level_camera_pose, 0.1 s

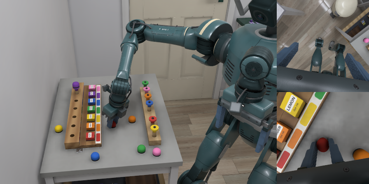R -110 801 969, -20 97 15, 63 0 78, 27. L 259 511 572, 0 100 0, -64 0 77, 110. Base. Camera 819, 0 55 83, 100 0 0
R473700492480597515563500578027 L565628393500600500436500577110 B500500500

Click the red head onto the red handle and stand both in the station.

R473700492480597515563501578021
